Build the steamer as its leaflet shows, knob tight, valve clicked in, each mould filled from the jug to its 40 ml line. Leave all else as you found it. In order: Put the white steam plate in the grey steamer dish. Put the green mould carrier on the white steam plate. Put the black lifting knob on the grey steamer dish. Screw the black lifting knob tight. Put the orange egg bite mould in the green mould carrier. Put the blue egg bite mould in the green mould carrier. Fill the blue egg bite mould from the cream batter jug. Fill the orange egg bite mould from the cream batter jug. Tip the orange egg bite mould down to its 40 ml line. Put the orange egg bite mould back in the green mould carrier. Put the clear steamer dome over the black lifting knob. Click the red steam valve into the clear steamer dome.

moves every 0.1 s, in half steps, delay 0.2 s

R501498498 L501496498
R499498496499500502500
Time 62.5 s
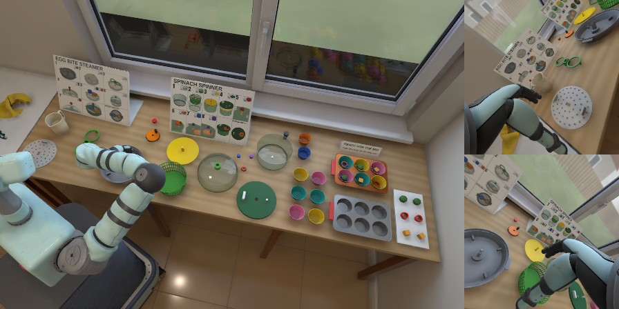C559 R392772399500600500558500582081t513490603i518589604m503590605e442706346 L242791428500600500442500418080t513510603i518411604m503411605e226772343

R496500494500502506500
R487506494499504516500e504508499
R476510490495508528500e511516499
R467512485493512540500e518524496
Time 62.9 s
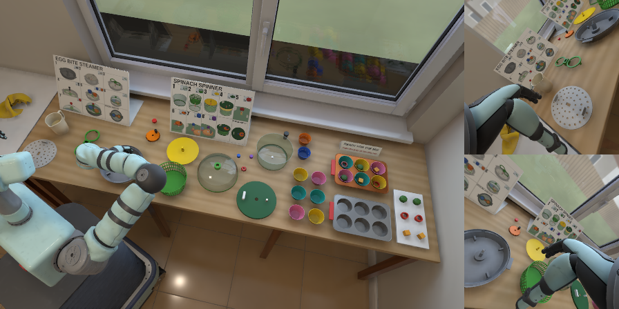C559 R391772399496600500558503581081t513490603i518589604m503590605e442707346 L242791428500600500442500418080t513510603i518411604m503411605e226772343

R457512483491516552500e522526492
R448508480487522563500e528534492
R439496480483528575500e532542486
R433484480478536585500e535550482
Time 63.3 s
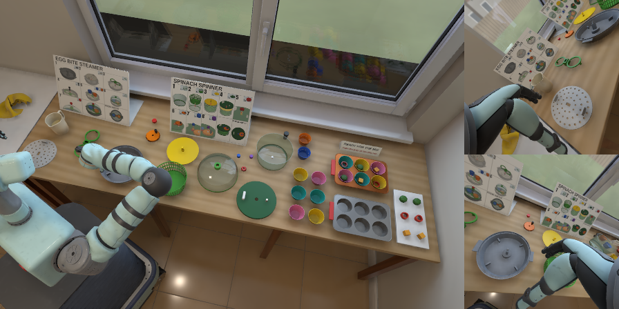C559 R381775396463593495562528574081t513490603i518589604m503590605e446711345 L242790428500600500442500418080t513510603i518411604m503411605e226772343

R433464486470544595500e537556479
R439444492463552604500e539558473
R454420504455560614500e536562468
R479400518446566623500e539566458
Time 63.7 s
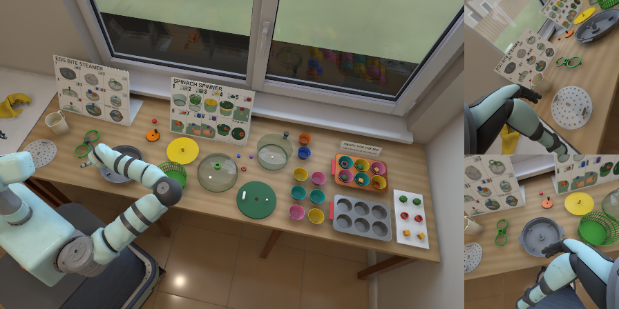C559 R365769393413550501544577546081t513490603i518589604m503590605e453722341 L242791428500600500442500418080t513510603i518411604m503411605e226772343

R513388536438570629500e537572453
R554386552429572636500e534574448
R601398564422572645500e531572441
R648422569420572650500
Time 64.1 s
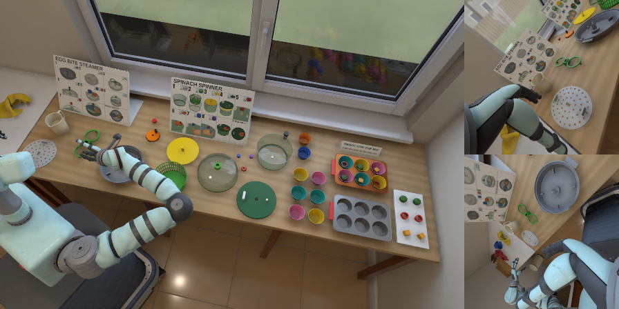C559 R363745401416472546469595500081t513490603i518589604m503590605e461735333 L242790428500600500442500418080t513510603i518411604m503411605e226772343

R686456563423572653500
R714496547430572658500e517566425
R733534522438574660500e514554420
R738564489448578655500e508548418
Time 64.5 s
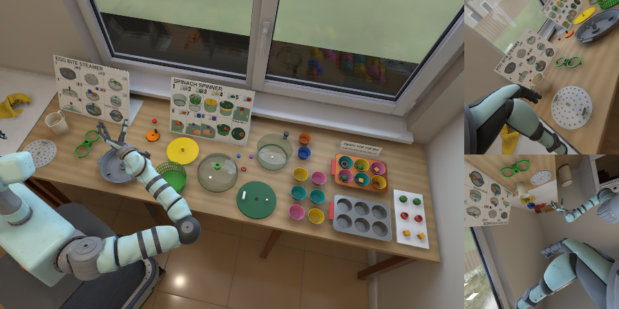C559 R400731417502467594400508505081t513490603i518589604m503590605e467749319 L242791428500600500442500418080t513510603i518411604m503411605e226772343

R728582456460580645500e504542419
R703588423469582629500e500530420
R674584398475582612500
R643572382480580597500
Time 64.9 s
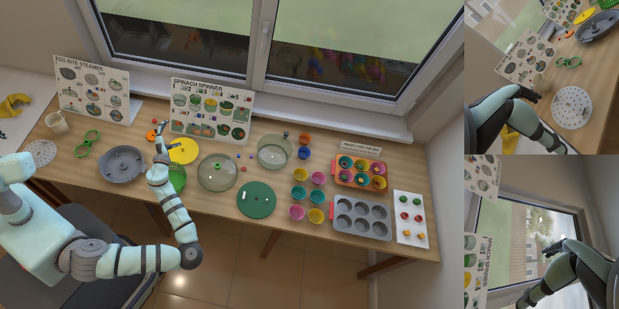C559 R457751409553547570476429566081t513490603i518589604m503590605e469760296 L242790428500600500442500418080t513510603i518411604m503411605e226772343

R611560371483574583500e493502432
R582546369483568570500e491498438
R558534372482562559500e491492444
R538522380482554549500e492486449 L499498497
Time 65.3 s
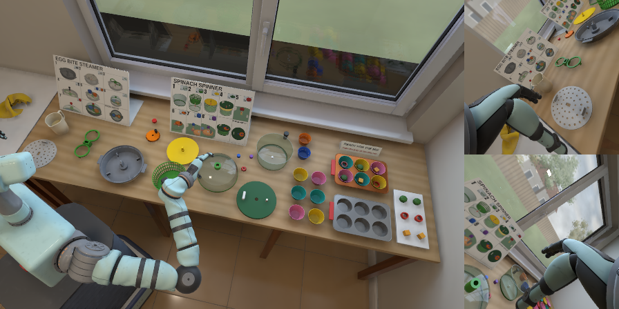C559 R480765385540583538549445568081t513490603i518589604m503590605e468760284 L242790428500600500442500418080t513510603i518411604m503411605e226772343

R522512389482546540500e492482455
R511502398482540534500e493480460
R503498410485534527500e493480466
R498494423485528520500e493480470
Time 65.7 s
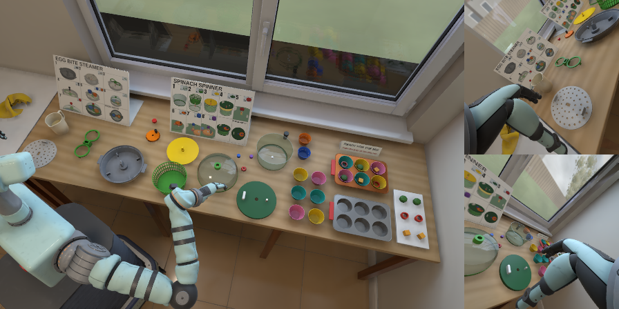C559 R487771359517597516586477546081t513490603i518589604m503590605e466758271 L242791428500600500442500418080t513510603i518411604m503411605e226772343

R496490437486522516500e494478479
R494488449489516513500e495480484
R494488460490512509500e496484486
R497490472492508506500e498488493
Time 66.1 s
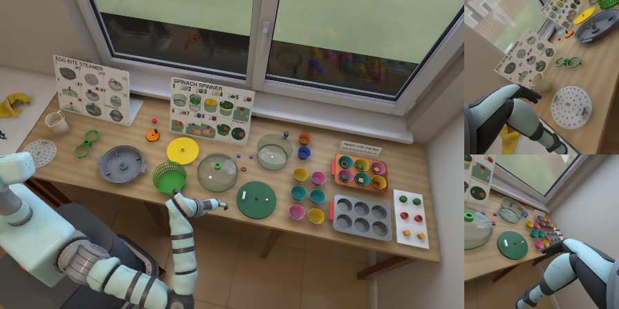C559 R486770344504600505595495530081t513490603i518589604m503590605e464754265 L242790428500600500442500418080t513510603i518411604m503411605e226772343

R498494482
R499498491497502501500
hold
R500496500
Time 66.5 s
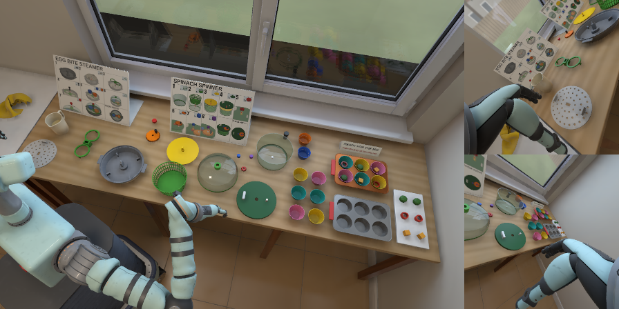C559 R485769338500600500597499526081t513490603i518589604m503590605e463752262 L242791428500600500442500418080t513510603i518411604m503411605e226772343

hold
hold
L502496501503502499500
L511494506505506497500
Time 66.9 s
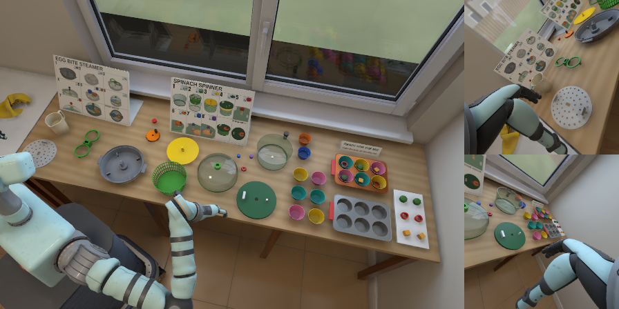C559 R485769338500600500597500525081t513490603i518589604m503590605e463751262 L242791428500600500442500418080t513510603i518411604m503411605e226772343

L525492515512512496500e501506504
L541488522520520490500e502508507
L555482531529526484500e504514512
L569474538538528481500e506518515
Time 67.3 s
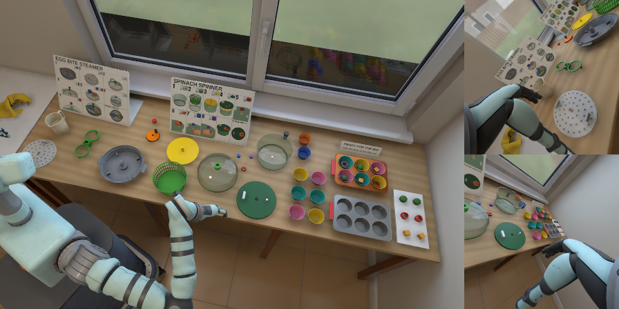C559 R485769338500600500597500525081t513490603i518589604m503590605e464751262 L246790430503600506437507423080t513510603i518411604m503411605e226773344

L581462540546530475500e508522515
L593446542553530469500e509526522
L597430543557526462500e512528527
L595414543561518455500e515532530
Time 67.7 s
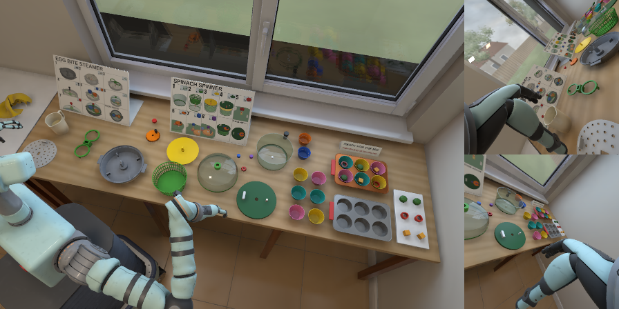C559 R485769338500600500597500525081t513490603i518589604m503590605e464751262 L263783440523592533426538445080t513510603i518411604m503410605e227776347

L586402539562508449500e517534531
L572394537558498441500e518534534
L553394537548488438500e521534539
L530406542534476437500e524536542
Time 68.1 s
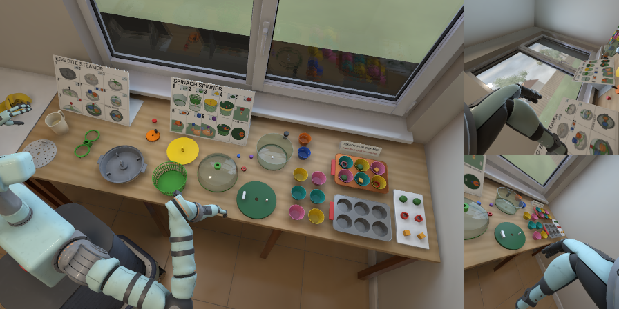C559 R485769338500600500597500525081t513490603i518589604m503590605e463751262 L284763450553556563442579479080t513510603i518411604m503410605e229782354

L514428547516468440500e528536543
L506460553497464446500
L509496556477464456500e531530546
L520534553459468471500e529526546
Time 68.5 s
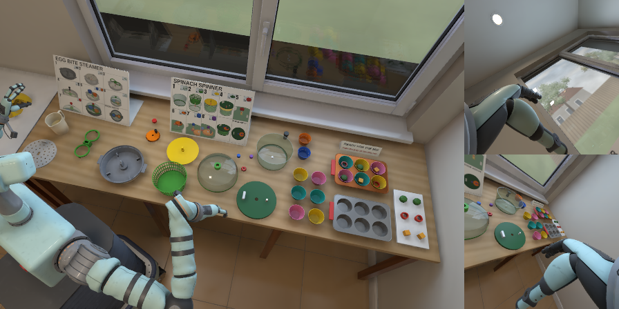C559 R485769338500600500597500525081t513490603i518589604m503590605e464751262 L291744461555517582485598489080t513510603i518411604m503410605e233788363

L540568543445478488500e529522546
L556588527435490504500e526516547
L560594510432500515500e518504548
L553588494433510524500e507488549
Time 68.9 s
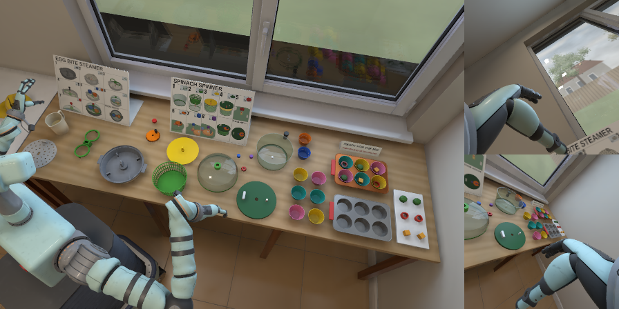C559 R485769338500600500597500525081t513490603i518589604m503590605e463751262 L297754472542536583507590457080t513510603i518411604m503410605e240794373

L535574482437516530500e497474547
L522562474442518533500e491466546
L514552465448520535500e490464543
L508540458452524535500e492464542
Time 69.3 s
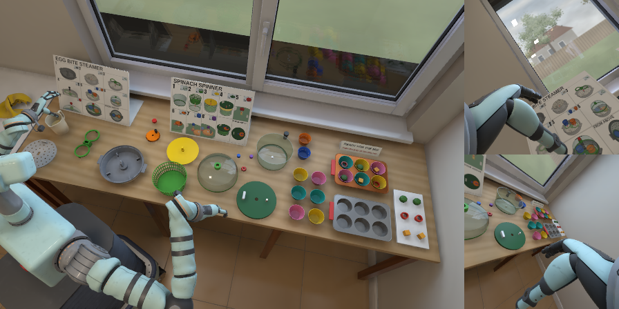C559 R485769338500600500597500525081t513490603i518589604m503590605e463751262 L307775470536578552487559420080t513510603i518411604m503410605e242793383

L502530456459526533500e492468535
L497520459466526531500e494470532
L494512462473524529500e497472528
L493506466479522525500e497476522
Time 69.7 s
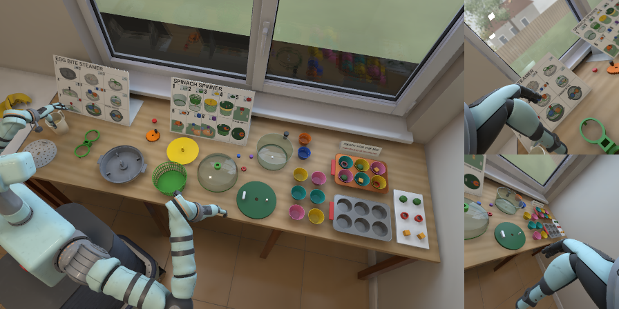C559 R485769338500600500597500525081t513490603i518589604m503590605e463751262 L308784460519596518461525411080t513510603i518411604m503410605e241786391

L492504472483518520500e498480518
L492500478489514515500e498486512
L494498485493510508500e499490508
L496498492497504503500e501496504
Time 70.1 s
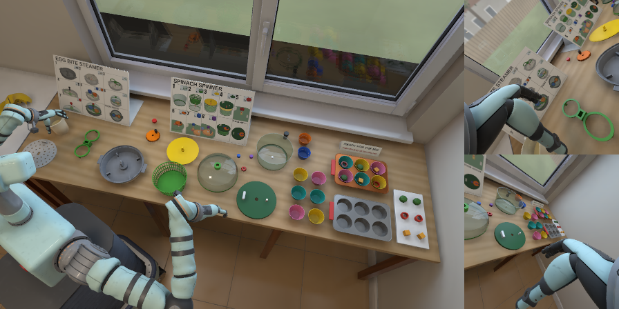C559 R485769338500600500597500525081t513490603i518589604m503590605e463751262 L306786453503600502445504416080t513510603i518411604m503410605e240781396

hold
L501496498500500500500
hold
L498498499
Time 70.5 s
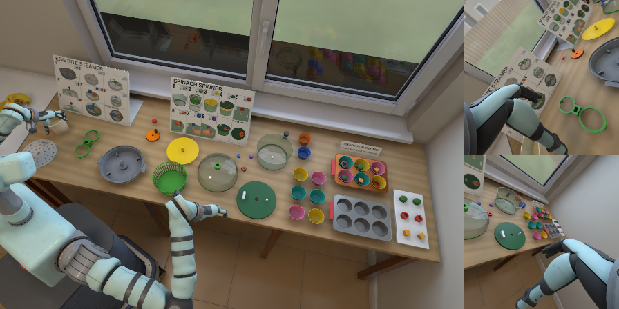C559 R485769338500600500597500525081t513490603i518589604m503590605e463751262 L305786452500600500442500418080t513510603i518411604m503410605e240780397

L489502496500498500500t500495501i500505501m500505500
L468512489500494500500t500490501i500510501m500511500
L445524481500490500500t500489501i500512501m500512500
L424532476500486500500t500488500i500511500m500512500e488540422
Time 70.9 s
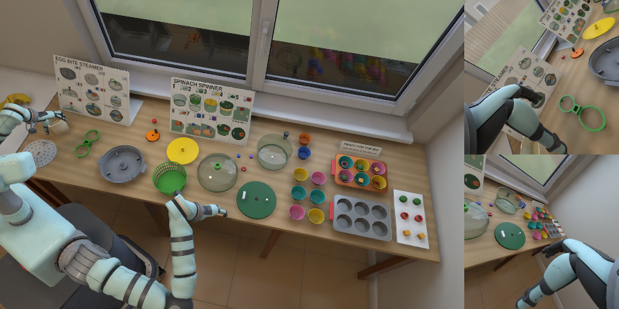C559 R485769338500600500597500525081t513490603i518589604m503590605e463751262 L304787451500600500443500418080t513507604i518415605m503413605e240780396

L412538473500484500500t500489500i500511500m500512500e494544411
L410540474499482502500t500489500i500511500m500512500e499540409
L410544478499482502500t500488500i500511500m500512500e507536416
L412550485499480502500t500491499i500504499m500502499e517536425
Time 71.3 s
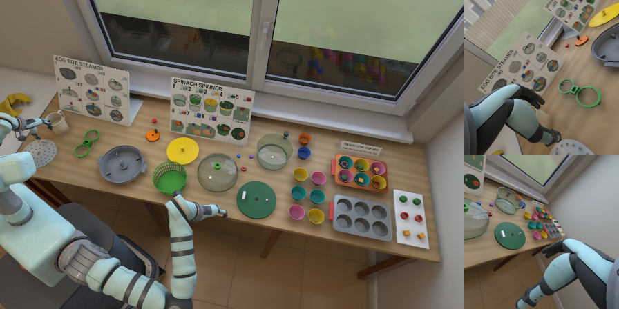C559 R485769338500600500597500525081t513490603i518589604m503590605e463751262 L287795446501600500453500412050t513493605i518430606m503429605e237789379

L421558503499478502500t500501500i500502500m500501500e528538448
L438564528499480502500t500499500i500503500m500503500e538540481
L456570549499482502500t500491499i500507499m500504500e543538510
L476568564500484500500t502473493i500517496m500509498e544536532
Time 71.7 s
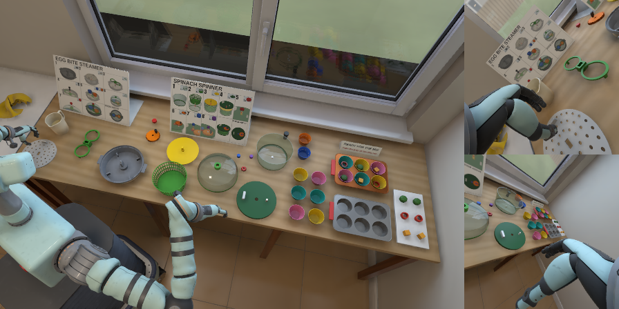C559 R485769338500600500597500525081t513490603i518589604m503590605e464751262 L269807445500600500466500406037t513486604i518436605m503435605e241797363

L492556563502488501500t500499500i500499500m500501500e542528539
L498542550501490503500i500495501
L500524532i500492502
L500508513502498501500
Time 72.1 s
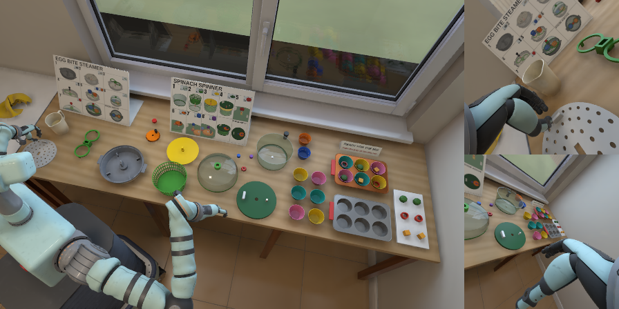C559 R485769338500600500597500526081t513490603i518589604m503590605e464751262 L264821458501600499477499403017t513473603i518444604m504441604e250804368

hold
L500498500
hold
L500506500
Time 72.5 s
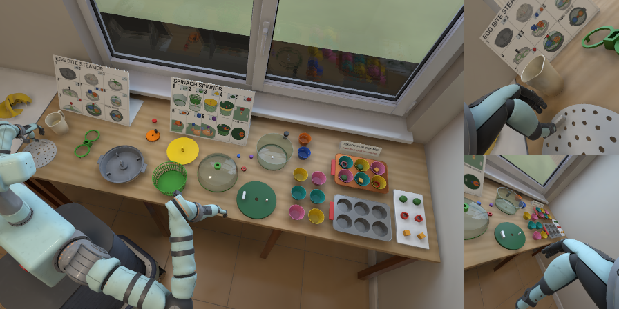C559 R485769338500600500597500525081t513490603i518589604m503590605e463751262 L264824461500600500478500402029t513482604i518439605m503439605e252805371

L501522498500498500500
L501532498
L501532498
L501530498
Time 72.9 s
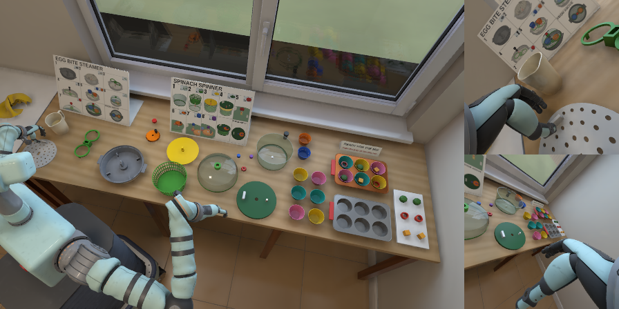C559 R485769338500600500597500525081t513490603i518589604m503590605e463751262 L264827461500600500479500402029t513482604i518439605m503439605e253806370

L501528498
L498520499
L498510499
hold
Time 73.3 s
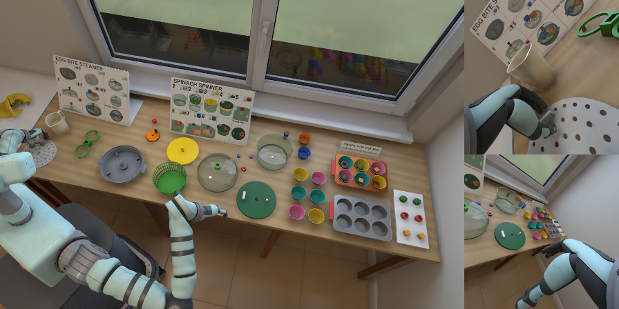C559 R485769338500600500597500525081t513490603i518589604m503590605e463751262 L265834461500600500479500402029t513482604i518439605m503439605e256808369

hold
Lt500494500i500505500m500505500
hold
Li500506500m500505500
Lt500496500i500499500m500505500
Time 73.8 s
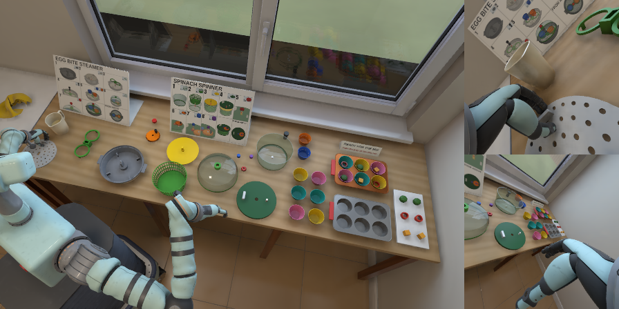C559 R485769338500600500597500525081t513490603i518589604m503590605e463751262 L265835461500600500479500402025t513479604i518441606m504442605e256808368

Lt500496500m500505500
Lm500505500
Lt500496500m500505500
Lt500496500m500505500
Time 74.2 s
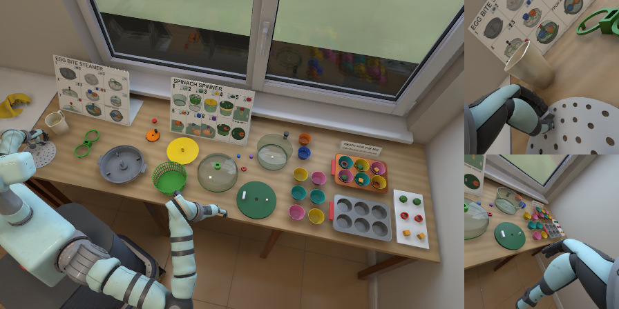C559 R485769338500600500597500525081t513490603i518589604m503590605e463751262 L265835461500600500479500402016t513474604i518442606m504448605e256808368

Lt500496500m500505500
Lt500496500m500505500
Lt500496500m500501500
Lt500497499i500504499m500501499
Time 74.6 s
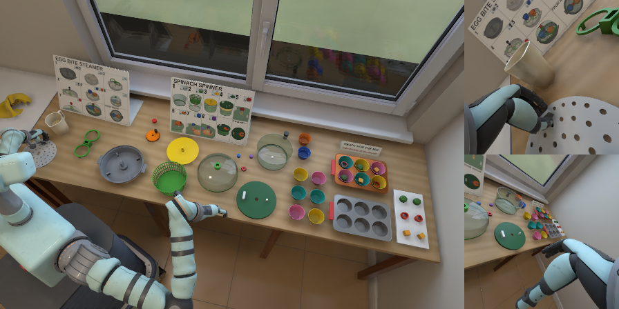C559 R485769338500600500597500525081t513490603i518589604m503590605e463751262 L265835461500600500479500402010t513470605i518441606m503453606e256808368

Lt501491497i500507498m500503498
Lt501487495i500510498m500506497
Lt501487495i499508498
Lm501507497
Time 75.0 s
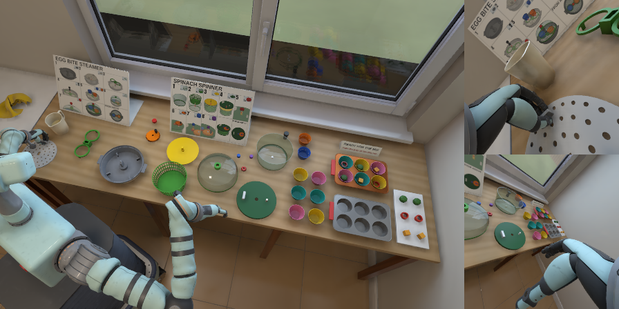C559 R485769338500600500597500525081t513490603i518589604m503590605e463751262 L265835461500600500479500402005t513468604i518447604m503453606e256808368

Li500503499m501508497
Li500504499
Lt499489496
hold
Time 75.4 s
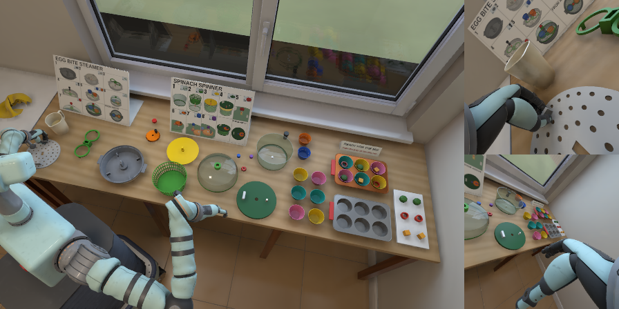C559 R485769338500600500597500525081t513490603i518589604m503590605e463751262 L265835461500600500479500402001t514466604i517450604m504455605e256809368

hold
L499494497
hold
hold
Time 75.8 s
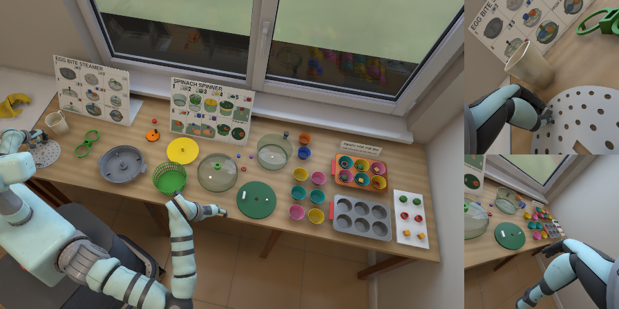C559 R485769338500600500597500525081t513490603i518589604m503590605e463751262 L265835461500600500479500402001t514466604i517450604m504455605e256808368

hold
L501470496e497498508
L506440494e488490511
L521422482e480484508
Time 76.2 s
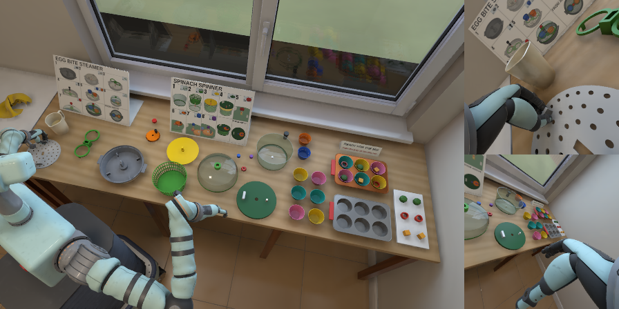C559 R485769338500600500597500525081t513490603i518589604m503590605e463751262 L265834461500600500479500402001t514466604i517450604m504455605e256808368

L539414467497500501500t498488495e477482507
L550416458496500501500e475482511
L561420457
L575434464496500499500
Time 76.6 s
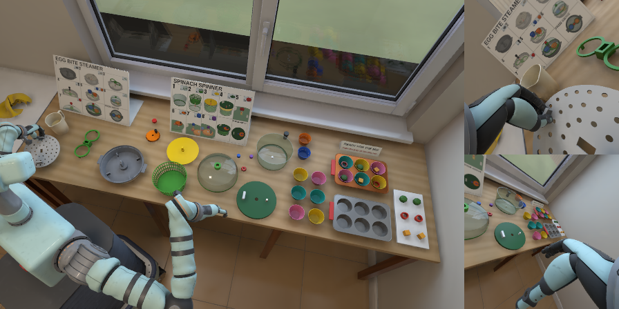C559 R485769338500600500597500525081t513490603i518589604m503590605e463751262 L272815455499600499479499402001t514467604i517451604m504456605e251805370

L591450469494500500500
L601472477t497488495e506488557
L606492485494500498500e526500561
L609502490494502498500e537502565
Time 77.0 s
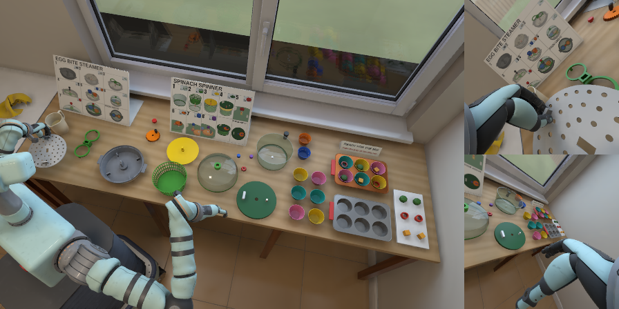C559 R485769338500600500597500525081t513490603i518589604m503590605e463751262 L291805448498600497480496402001t514467604i517451604m504456605e249801379

L608506492496502501500e547504567
L608508492496500501500e559506564
L608508492496500499500e570508562
L610508493496500499500t496488495e579510554
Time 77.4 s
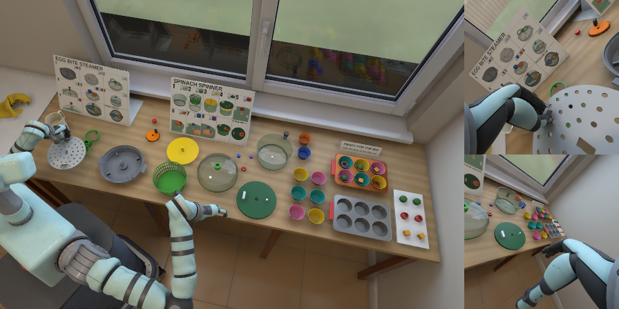C559 R485769338500600500597500525081t513490603i518589604m503590605e463751262 L312806446497600494480493402001t514467604i517451604m504456605e256801390

L608508494496500499500e587510548
L608506492496500499500e592510539
L608508492496500499500e595508530
L606508491496502499500
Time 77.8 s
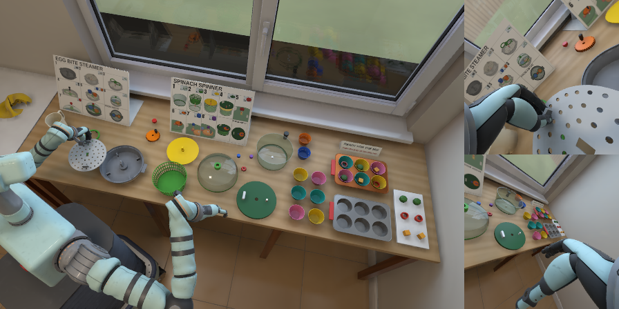C559 R485769338500600500597500525081t513490603i518589604m503590605e463751262 L336809445497600491480491402001t514467604i517451604m504455605e272803402

L606508491496502499500
L604506493496500499500
L596506492496500499500
L574512493496500499500
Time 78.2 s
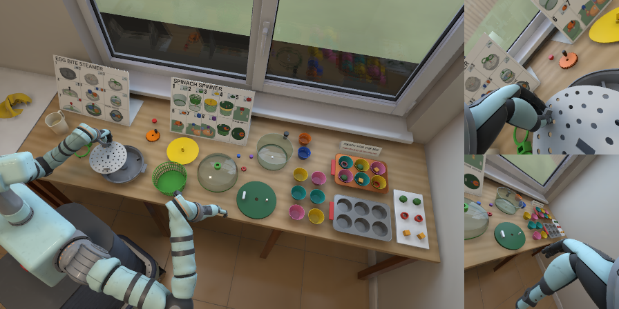C559 R485769338500600500597500525081t513490603i518589604m503590605e463751262 L361811444496599488480488403001t514467604i517451604m504455605e294804407

L547520497
L522526499
L504528499t495489495i500504498
L498518499
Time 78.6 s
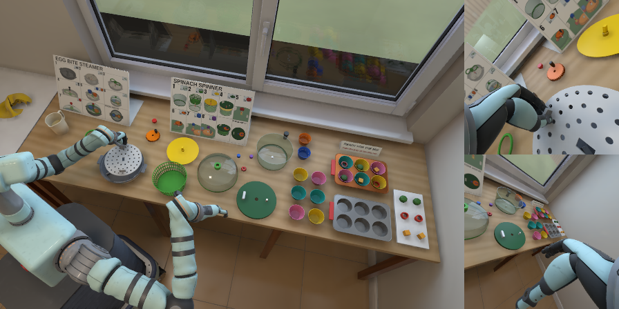C559 R486769338500600500597500525081t513490603i518589604m503590605e463751262 L375815443496599486480486403001t514467604i517451604m504455605e307802409

hold
hold
L498498499
hold
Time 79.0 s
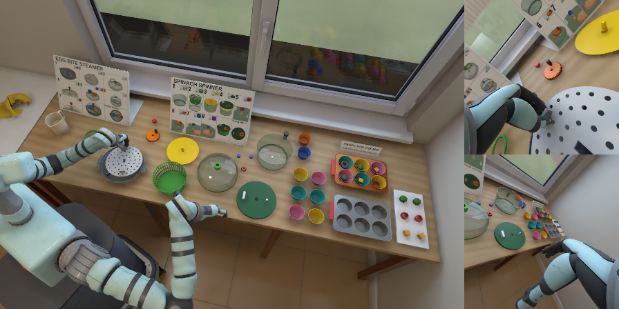C559 R485769338500600500597500525081t513490603i518589604m503590605e463751262 L376819443497599486480486403001t513467604i517451603m504456605e306802409

R496496499 L496490499501508498500
L496484499501516498500
L496486499501520498500
L498492499501522498500
